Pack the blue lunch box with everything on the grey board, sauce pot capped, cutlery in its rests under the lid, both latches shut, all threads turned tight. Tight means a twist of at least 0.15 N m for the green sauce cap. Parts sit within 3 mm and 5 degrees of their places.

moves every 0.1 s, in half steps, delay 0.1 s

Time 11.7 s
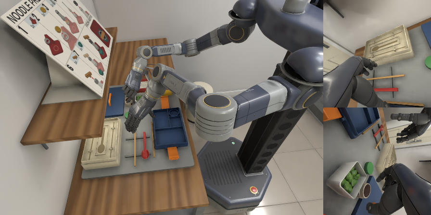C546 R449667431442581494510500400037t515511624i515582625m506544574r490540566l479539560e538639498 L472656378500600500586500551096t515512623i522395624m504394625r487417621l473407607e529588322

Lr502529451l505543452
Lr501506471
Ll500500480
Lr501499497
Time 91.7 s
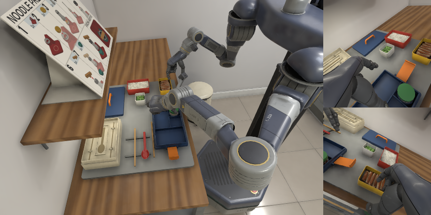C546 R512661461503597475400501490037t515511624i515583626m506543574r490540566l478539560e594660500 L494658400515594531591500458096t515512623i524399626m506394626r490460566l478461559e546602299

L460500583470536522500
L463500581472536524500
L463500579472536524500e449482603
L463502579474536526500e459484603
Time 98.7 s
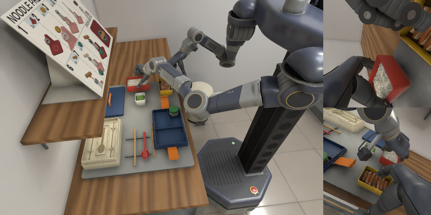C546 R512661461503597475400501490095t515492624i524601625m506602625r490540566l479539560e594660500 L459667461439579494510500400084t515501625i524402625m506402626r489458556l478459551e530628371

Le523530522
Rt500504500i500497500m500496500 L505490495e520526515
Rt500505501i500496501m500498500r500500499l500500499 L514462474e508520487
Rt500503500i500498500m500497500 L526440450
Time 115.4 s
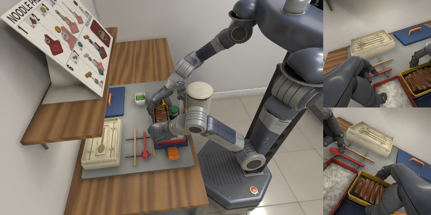C546 R492669399502597475400499490064t515507625i523586626m507586626r490543556l478542551e540651484 L491661366495590543599501510028t515483625i515423625m506457574r490459566l479461560e577669342

R502508500
hold
hold
Rt500511500i500495500m500493499
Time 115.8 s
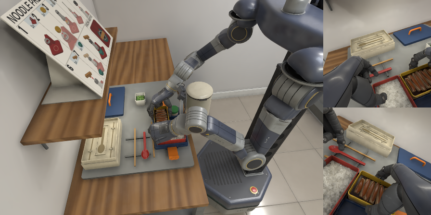C546 R492671399502597475400499490065t515507625i524586626m507586625r490543556l478542551e541652484 L492661366495590543599500510028t515483625i515423625m506457574r490459566l479461560e577669342

Rt500503500i500499500m500498500
R502498500t500499500i500501500m500501500
R502492500t500498500i500503500m500503500
R500472502502498500500t500497500i500504500m500504500
R493450507504494501500t500495500i500505500m500507500r500500501l500500501
R477446519514480502500t500494500i500505500r500498504l501498503
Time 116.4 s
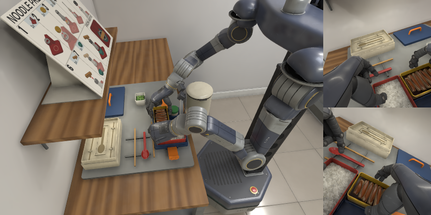C546 R491667400502597476401499489071t515504625i524590626m507589626r490543556l478542551e539651484 L491661366495590543599500510028t515483625i515423625m506457574r490459566l479461560e577669342

R458450532521466505500t500496500r500499503l501498505
R450464537525460508500t500499500r500498506l500499503e465440531
R449478539527458510500l500499502
R451486541527458510500r500500504l500500502
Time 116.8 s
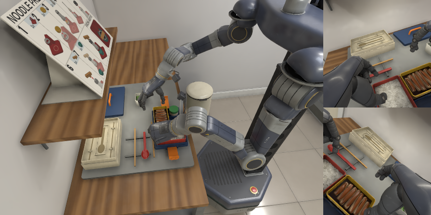C546 R482658407501600493407499464080t515499625i524594626m507594626r490541561l478540555e531640488 L491661366495590543599501510028t515483625i515423625m506457574r490459566l479461560e577669342

R451488541524458514500r500500502 L502496502t500499500i500501500
R453490539522456516500r500500502 L497484520t501493499i501506499r500500499l500500499
R453490541521456518500r500500502l500500502 L489476543t500496500i500504500r500501500l500500499e467488489
R453488541521458520500r500500502 L479486570t500497500i500503500
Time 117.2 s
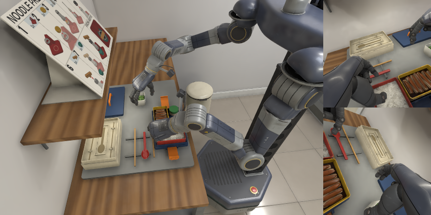C546 R471656416490599510424499435080t515499625i524594626m507594626r490541564l478540557e529631494 L491659370495590543599501510024t515480624i515427625m506457574r490459566l479461559e576668342

R453488541519458521500 L473500593t500492499i500508499m500500498r500500498l500500498
R453490543517458523500l501500501e510482528 L469508604502500500500t500496500i500505500m500500501r500499500l500500501
R452490545516458525500e512482528 L469512604t500496500m500500501r500500501
R455490543514458527500e514490527 L471512603t500498501i500502501
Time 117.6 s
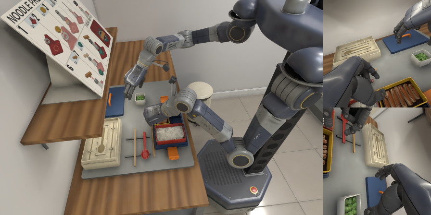C546 R459654426470594518448499415080t515499625i524594626m507594626r490541566l478540559e530626500 L484660390496590544599500510015t515474624i515432625m506457574r490460565l478461559e567665343

R455490543512458526500 L471512603500500500500t500497500i500504500
R455490543510456528500 L469514602t500496500
R454490545508456528500 L468514602t500495499i500506499m500500499r500500499l500500499
R454492545505458529500 L470512601t500498500i500501500m499500500
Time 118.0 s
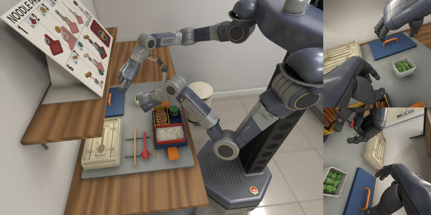C546 R447651436447584511478500402080t515499625i524594626m507594626r490541566l479540559e533625505 L477663413496590543600499510010t516471624i515436625m506457574r490460566l478461560e557661349

R455490543502458529500 L472512597t500494499i501506499m500500499
R462492536500466522500 L477510579t499501500i499498500m500500501l501500500
R474494524501476518500 L483506556502500500500i499498500r500500501
R488494510502486511500 L492502527
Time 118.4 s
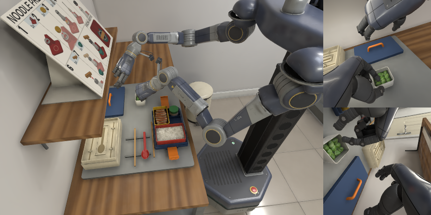C546 R437649444431573495506499400080t515499625i524594626m507594626r490541566l479540559e535628505 L471666433496590543600500510005t515468624i516438625m506457574r490460566l479461559e548655359

R500496502501494504500 L499498506
R503496496 Lm500500499
hold
hold
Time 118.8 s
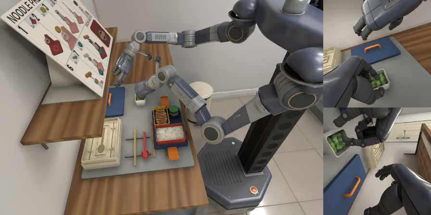C546 R436649445429570492510500401080t515499625i524594626m507594626r490541566l479540559e535629504 L470666435496590544600499510009t515470624i515436625m506457575r490460566l479461559e547653362

hold
R502500498
L501500496
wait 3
Ri500501500m500499500
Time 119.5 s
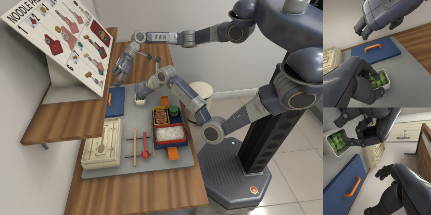C546 R436649445429570493510500401080t515499625i524594626m507594626r490541566l479540559e535629504 L470666435496590544600499510009t515470624i515436625m506457574r490460566l479461559e547653361

Rt500497500i498504500m499487497
Rt500493499i495508499m498466484
Rt500490499i493510499m499454462
Rt500491498i493507498m500465456
Rt500495499i496504499m501483469
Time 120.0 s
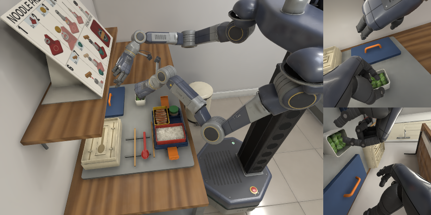C546 R436649445429570493510500401073t515493624i519602625m505561610r490541566l479540559e535629504 L470666435496590544600499510009t515470624i515436625m506457574r490460566l479461559e547653361

hold
Rm501498493
hold
L502506498
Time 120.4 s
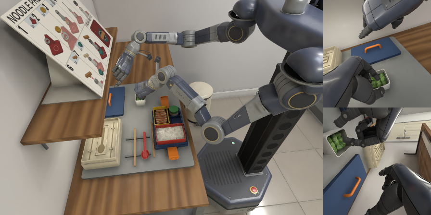C546 R436649445429570493510500401072t515488623i515606624m506544578r490541566l479540559e535629504 L470666435496590544600499510009t515470624i515436625m506457574r490460566l479461559e547653361

Rm500500499 L505520497500500502500e503502492
L505526497t500499500i500501500
L503524496t501493498i501507498m500500499r500499498l500500499
L502516498t500499500i500501500m499500500r500500499l500500501
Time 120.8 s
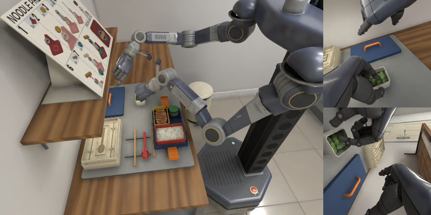C546 R436649445429570493510500401071t515488623i515606624m506543574r490541566l479540559e535629504 L470670435495590544600500510009t515470624i515436625m506457574r490460566l479461559e548654360

L502508498t501492498i501507498m500500499r500500498l500500499
Lt501487496i502512496m500500497r500500497l500500497
Lt500502501i500498501m500500501r500500501l500500501
R503498496 Lt500500501i500500501m500500499r499500500l500499500
